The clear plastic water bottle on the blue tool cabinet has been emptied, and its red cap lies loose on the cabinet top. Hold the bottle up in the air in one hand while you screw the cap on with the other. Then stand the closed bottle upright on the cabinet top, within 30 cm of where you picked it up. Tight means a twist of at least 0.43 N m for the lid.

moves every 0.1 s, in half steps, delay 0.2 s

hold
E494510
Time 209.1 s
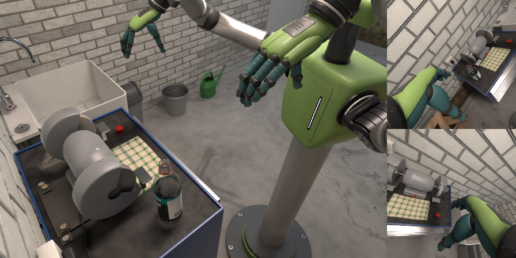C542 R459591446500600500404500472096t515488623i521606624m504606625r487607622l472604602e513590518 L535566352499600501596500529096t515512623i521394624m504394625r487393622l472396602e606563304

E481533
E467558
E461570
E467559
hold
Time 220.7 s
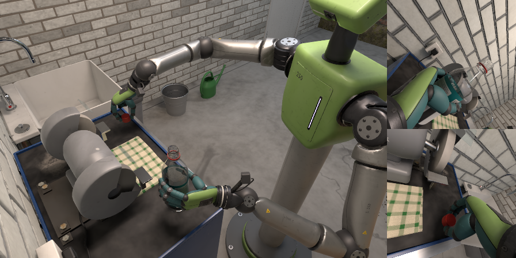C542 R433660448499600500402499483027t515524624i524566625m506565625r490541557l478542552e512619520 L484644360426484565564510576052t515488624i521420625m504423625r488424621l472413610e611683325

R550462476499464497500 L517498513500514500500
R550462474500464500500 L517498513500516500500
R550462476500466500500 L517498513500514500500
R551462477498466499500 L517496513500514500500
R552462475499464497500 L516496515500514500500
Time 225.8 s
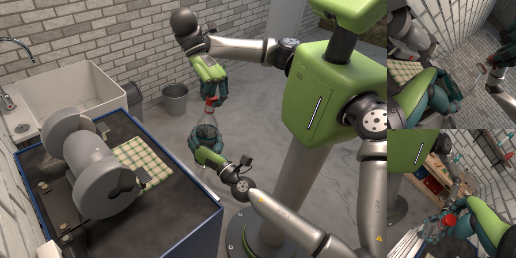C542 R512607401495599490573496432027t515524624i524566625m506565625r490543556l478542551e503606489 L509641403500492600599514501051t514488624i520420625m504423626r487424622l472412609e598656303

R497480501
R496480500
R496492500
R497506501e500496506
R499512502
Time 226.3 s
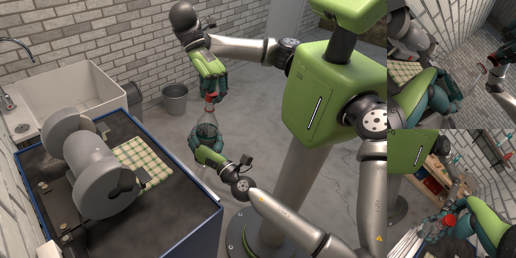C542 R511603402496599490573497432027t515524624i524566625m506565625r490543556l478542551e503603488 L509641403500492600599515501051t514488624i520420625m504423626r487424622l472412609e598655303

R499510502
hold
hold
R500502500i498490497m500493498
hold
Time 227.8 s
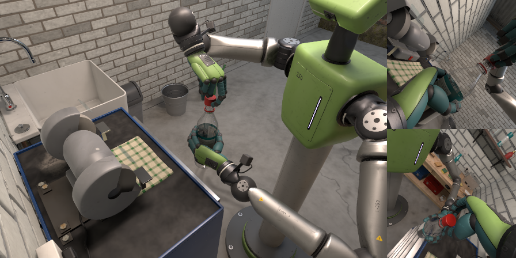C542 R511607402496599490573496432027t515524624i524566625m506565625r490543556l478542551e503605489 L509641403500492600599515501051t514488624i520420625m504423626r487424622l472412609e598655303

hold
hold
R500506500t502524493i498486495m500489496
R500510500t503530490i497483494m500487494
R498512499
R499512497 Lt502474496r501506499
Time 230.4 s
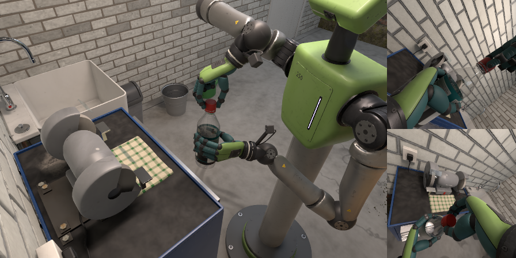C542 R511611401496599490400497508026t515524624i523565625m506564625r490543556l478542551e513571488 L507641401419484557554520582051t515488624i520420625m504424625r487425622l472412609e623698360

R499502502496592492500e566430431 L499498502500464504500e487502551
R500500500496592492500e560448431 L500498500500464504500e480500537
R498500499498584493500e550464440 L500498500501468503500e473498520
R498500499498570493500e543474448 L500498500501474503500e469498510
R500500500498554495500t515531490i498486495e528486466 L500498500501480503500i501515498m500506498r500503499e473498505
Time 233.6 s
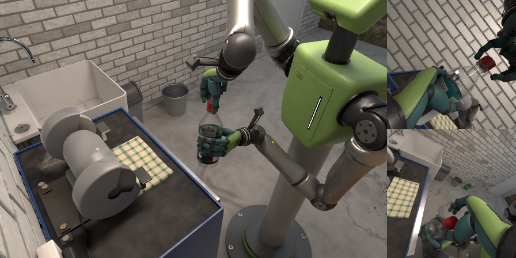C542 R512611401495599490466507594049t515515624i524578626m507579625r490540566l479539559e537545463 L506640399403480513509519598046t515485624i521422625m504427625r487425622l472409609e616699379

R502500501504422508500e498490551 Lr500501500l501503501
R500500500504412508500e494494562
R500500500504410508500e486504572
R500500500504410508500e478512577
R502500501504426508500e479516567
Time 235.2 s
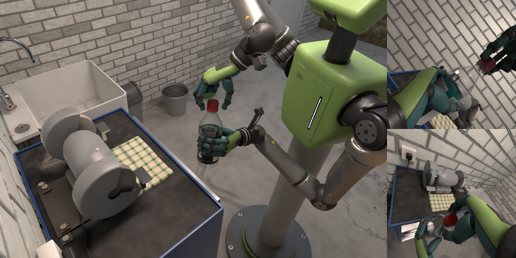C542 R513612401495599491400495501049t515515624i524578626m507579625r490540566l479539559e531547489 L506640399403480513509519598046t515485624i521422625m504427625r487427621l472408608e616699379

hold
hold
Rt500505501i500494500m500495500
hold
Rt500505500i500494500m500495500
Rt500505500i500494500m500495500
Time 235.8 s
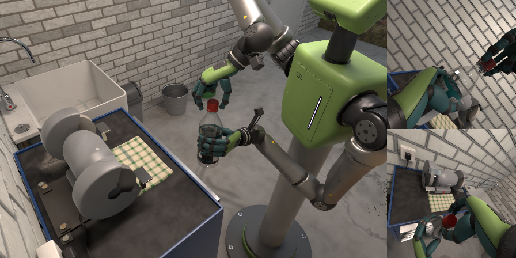C542 R512612401495599491400495501044t515517625i524575626m507576625r490540566l479539559e531548489 L506640399403480513509519598046t515485624i521422625m504427625r487427621l472408608e616699379

Rt500505500i500494500m500495500
Rt500499500i500494500m500495500
Ri500494500m500495500
Ri500499500m500495500
Rm500495500
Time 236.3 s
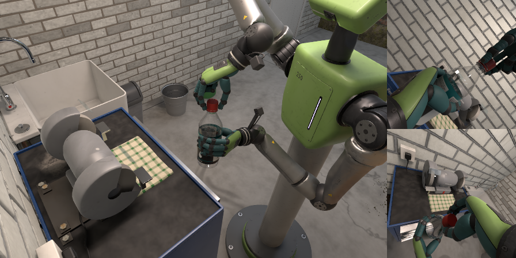C542 R512612401495599491400495501032t515519625i524566626m507567625r490540566l479539559e531548489 L506640399403480513509519598046t515485624i521422625m504427625r487427621l472407608e616699379

Rm500495500
Rm500497500
Rt500511498i499494498m499496498r500500499
Rt501518497i499491498m499494497r500500497l501500497
hold
Rt501518496i499492498m500492497r500500497
Rt502520495i498490497m500491496r500500497l501501497
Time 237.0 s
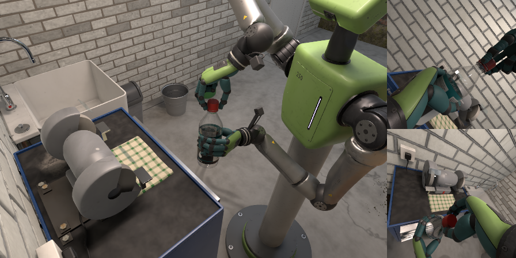C542 R512612401495599491400495501028t515521624i524564626m506563625r490540564l479539557e531548489 L506640399403480513509519598046t515485624i521422625m505427625r487427621l472407608e616699379

Rt502522495i498489497m500490496
Rr500500497l500500498
Rr500500497l500500498
R500500500499508497500i499489496
R500500500499522497500r500501498l500501498
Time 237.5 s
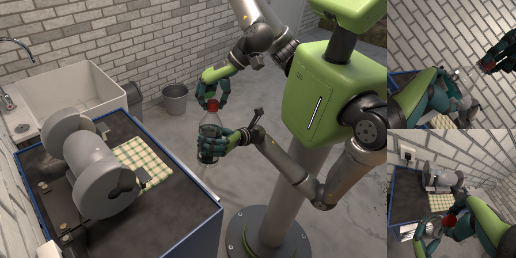C542 R512612401495599491400495501027t515521625i523564626m507563625r490540559l479539553e531548489 L506640399403480513509519598046t515485624i521422625m505427625r487427621l472407608e616699379

R500500500499532497500
R501500498499538497500t504523494m499489495r500501498l500501499
R500500500497540497500t507526492i498489496m499488494l500501499
R500500500500540496500t509529491i497487496m498486493r499501499e515488465
R500498500500534496500t512530491m498484493l500501500
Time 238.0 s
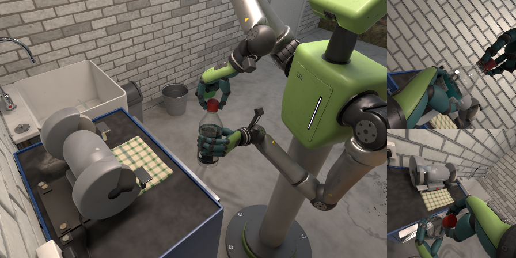C542 R512612401495599490404498529026t509522624i525562625m507564625r490541557l479541551e533546482 L506640399403480513509519598045t515485624i521422625m505427625r487427621l472407608e616699379

R500498500499526497500t514529491r499502499
R499500502498518499500t515529491
hold
Rt518529491
hold
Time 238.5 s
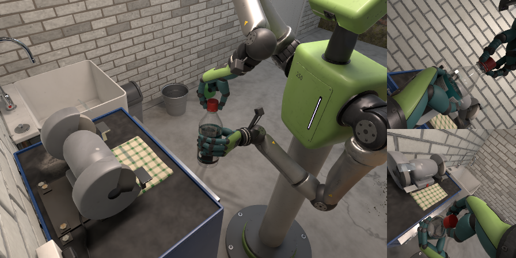C542 R512612401495599490412500548025t507523623i524561625m506564625r490543556l478542551e535544477 L506640399403480514510520598045t515485624i521422625m505427625r487427621l472407608e616699378

Rt519530490i497487495
R500500500501510498500 Li499513498m500503498r501501500l501505502
R500500500499524497500t520530490m499483492
R500498500499534497500
R500498500500536496500t522530490 Ll501506502
R500498500500532496500
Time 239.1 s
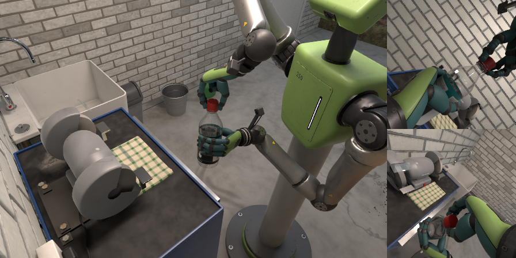C542 R512612401495599490419502559025t507523624i524561625m506564625r489543556l478542551e535544474 L506640399403480514510520597045t515485624i521422625m504427625r488427622l473409609e616699378

R499500502499526497500
R499498502498518499500 Lr500500499l501504501
R500498500500510500500
hold
Lt496477496i500511499r500502500
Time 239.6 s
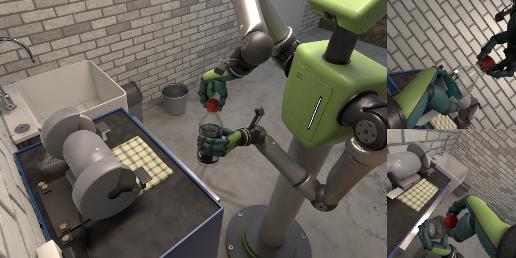C542 R512612401495599490431503572025t507523624i524561625m506564625r489543556l478542551e536544470 L506640399403481515511520597046t516486624i521423625m504427625r488427621l472409609e616699378

hold
Rt512516497i498493498m500491497
Rt499500500i500499500m500499500 Lr499499500
Rt500499500i500501500m500501500
Rt502499500i500502500m500502500
Rt503499500i500503500m500502500 Lr500501500
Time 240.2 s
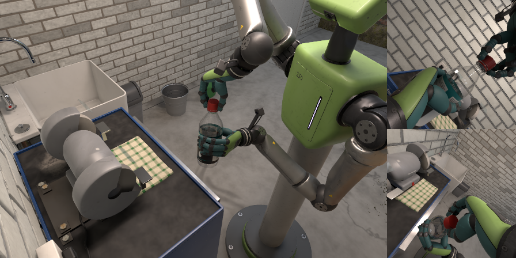C542 R512612401494599490431503572027t504521624i524561625m506565626r489543556l478542551e536544470 L506640399403481514510520597046t516486623i521423625m504427624r488427621l472410609e616699378

Rt502499500i500503500m500503500
R500500500t505495500i500511500m500508500r500498503l501498502
Rt508492500i500514500m500511499r501497504l501497503
Rt509494500r500498506l500499504
Rt504499501m500505500r500499503l500499503
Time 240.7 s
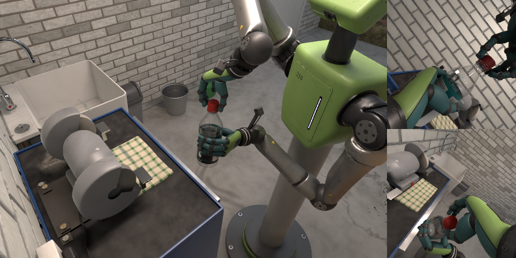C542 R512612401495599490432503573040t509516624i524570625m506572626r490542558l479540552e536544469 L506640399403480513509519598046t516486623i520423625m504427624r487427621l472410609e616699379

Rt501503500i499502500r500500502
Rt500503500r500500502l500500502
Rt500502500l501500502
Rr500500502
Rr500500502l501500502
Rr500500502 Lt495477496
Rr500500502
R499492502500498500500l500500501
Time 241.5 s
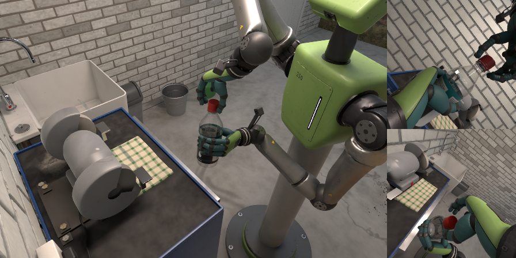C542 R512612401495599490432503573048t515515624i523578625m506579625r490540565l479539558e536544469 L506640399403480513509519598046t516486623i520423625m504427624r487427621l472410609e616699379

R501476503500494500500
R501462509500488500500
R499456519500480500500e513484539
R496464533501474503500 L496500494500502500500e492500482
R493476547501470503500 L489500485502506501500e481498454
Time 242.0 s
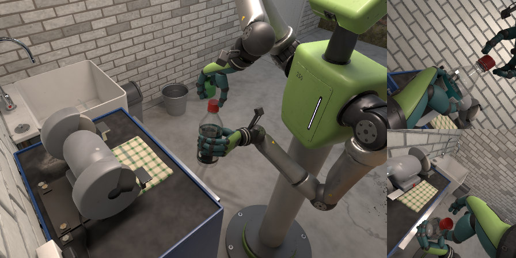C542 R512606402495599490427503568048t515515624i523578625m506579625r490540566l479539559e537543472 L506640399403480513509519598046t515485623i520423625m504427624r487427621l472410609e616699379

R489488558501470503500 L476502467504512500500e477496436
R489494562501470503500 L464504452505520498500e484494430
R492494561501468503500 L455504438505526498500e488490419
R489494562501468503500 L444504421508530496500
R489496558503470503500 L441506418508530496500t495477497m500502500
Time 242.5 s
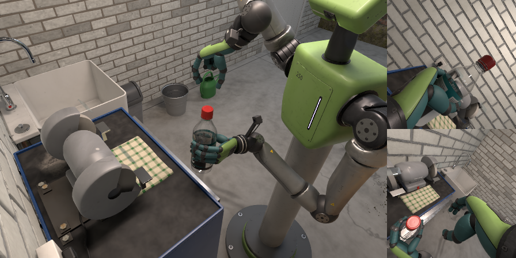C542 R510601417495599490411500545048t515515624i523578625m506579625r490540566l479539559e538543492 L500641391405480524521516596046t515485623i520423625m504427624r487427621l472410609e611698366

R490498554503472503500 L443510419507526498500e494480430
R493498547501478503500 L452518429505518498500e504494478
R493496540500482500500 L463528444e508506518
R494496532502484501500 L475534459501502498500e510510531
R496498522501488503500 L484534475e508508524
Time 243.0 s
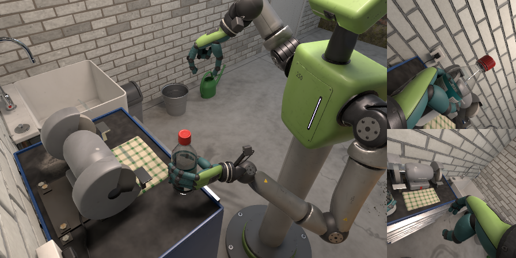C542 R508599433495599490402497519048t515515624i523578625m506579625r490540566l479539559e538552518 L485645370412480544543510590046t515486624i520423625m504427625r487427621l472410609e609695349

R497500514500492500500 L490528486500500500500e506506517
L496520494e506504513
R499500502500500500500 L498510499e504502508
Le501500503
hold
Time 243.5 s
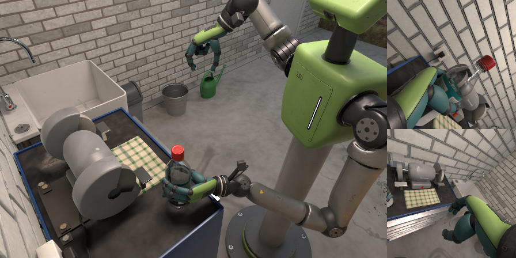C542 R507599436495599490401497513048t515515624i523578625m506579625r490540566l479539559e539555524 L482651366413480544543510590046t515486624i520423625m504427625r487427621l472410609e611696353

hold
Lt497488499i501506500m500501500l501501500
Lt499500500i500501500m500501500l499500500
Lt500501500i500499500m500499500r500499500l500499500
L502502501t499500500i500499500m500498500r500498500l500498499
Lt499499500i500498500m500497500r500497500l500498499
Lt499500500i500498500m500497500r500496500
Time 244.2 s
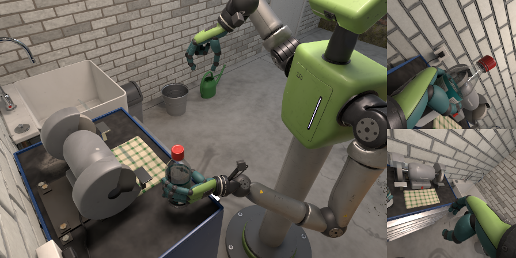C542 R507599436495599490401496513048t515515624i523578625m506579625r490540566l479539559e539554524 L482651366413480544543510590051t516490624i521421625m504426625r487427621l472409609e611696353

Lt499507500i500492500m500488500r500487500l500495498
Lt499514500i500486500m500483500r500484501l500491496
Lt499518500i500482499m500481500r500481500l500490495
Lt500516499i500484499m500482500r500484500
Lm500487500r500486500
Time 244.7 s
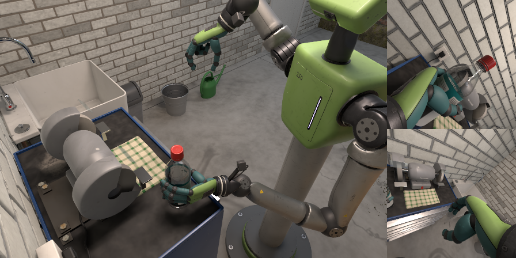C542 R507599436495599490401496513048t515515624i523578625m506579625r490540566l479539559e539554524 L482652366412480544543510590070t515497624i521411626m504413625r487414622l472402606e611696353

Lt500503499i500496499r500491500
Ll500499500
Lm500499500
hold
Li500497499
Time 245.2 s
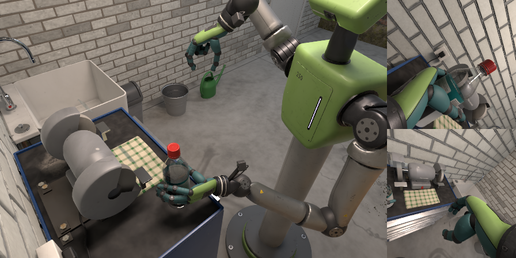C542 R507599436495599490401496513048t515515624i523578625m506579625r490540566l479539559e539554524 L482651366412480544543510590096t515512623i521397625m504394626r487393622l472395602e611696354

hold
hold
hold
hold
hold
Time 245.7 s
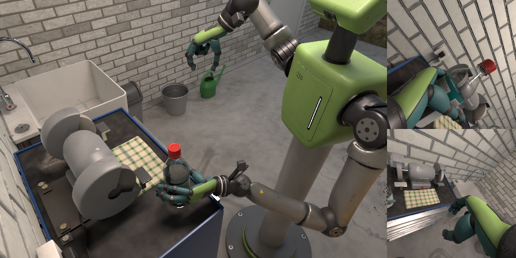C542 R507599436495599490401496513048t515515624i523578625m506579625r490540566l479539559e539554524 L482651366413480544543510590096t515513623i521396625m504394626r487393622l472397603e611696354

hold
hold
hold
hold
hold
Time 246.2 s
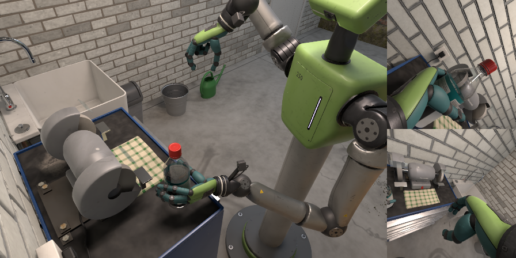C542 R507599436495599490401496513048t515515624i523578625m506579625r490540566l479539559e539554524 L482651366413480544543510590096t515513623i521395625m504394626r487393622l472397603e611696354

hold
hold
hold
hold
hold
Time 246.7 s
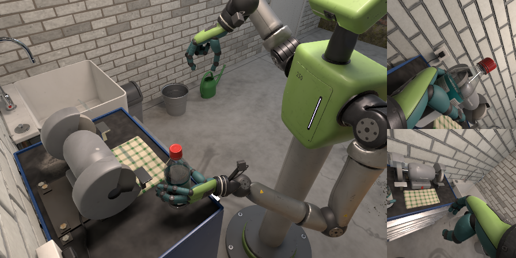C542 R507599436495599490401496513048t515515624i523578625m506579625r490540566l479539559e539554524 L482651366413480544543510590096t515513623i521395625m504394626r487393622l472397603e611696354

hold
L501500498
L511500493
L526498488e525504501
L544498480e544504502
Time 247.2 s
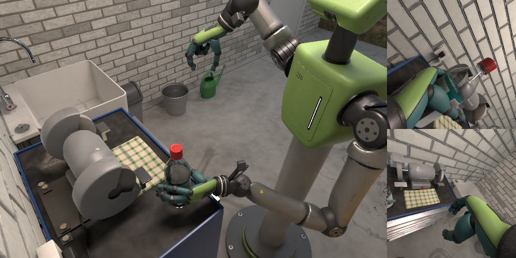C542 R507599436495599490401496513048t515515624i523578625m506579625r490540566l479539559e539554524 L483651366413480544543510590096t515513623i521395625m504394626r487393622l472397603e612696353

L558498470e558500488
L572492463
L579484461e577490476
L573478465
L560474471
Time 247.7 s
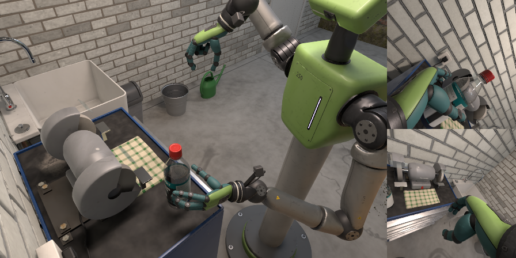C542 R507599436495599490401496513048t515515624i523578625m506579625r490540566l479539559e539555524 L498650358412480544543510590096t515513623i521395625m504394626r487393622l472397603e629695349

L546474474
L535478481
L519488490
L505496498
hold
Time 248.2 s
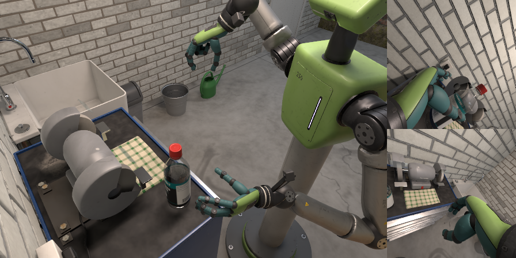C542 R507599436495599490401496513048t515515624i523578625m506579625r490540566l479539559e539555524 L511644352413480544543510590096t515513623i521395625m504394626r487393622l472397603e639691342

hold
hold
hold
hold
hold
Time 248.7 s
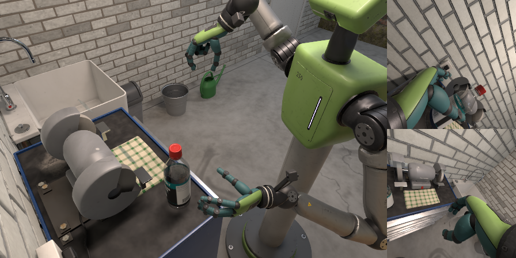C542 R507599436495599490401496513048t515515624i523578625m506579625r490540566l479539559e539554524 L512643352413480544543510590096t515513623i521395625m504394626r487393622l472397603e640691342

hold
hold
hold
hold
hold
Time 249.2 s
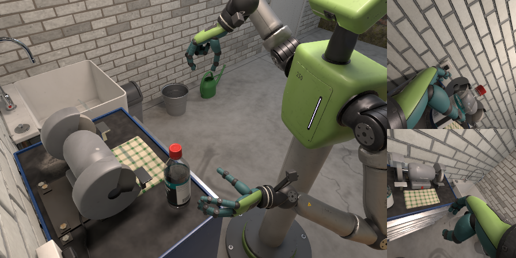C542 R507599436495599490401496513048t515515624i523578625m506579625r490540566l479539559e539554524 L512643352413480544543510590096t515513623i521395625m504394626r487393622l472397603e640691342

hold
hold
hold
hold
hold
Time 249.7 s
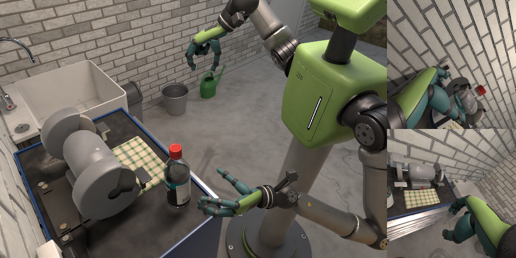C542 R507599436495599490401496513048t515515624i523578625m506579625r490540566l479539559e539554524 L512643352413480544543510590096t515513623i521395625m504394626r487393622l472397603e640691342

done
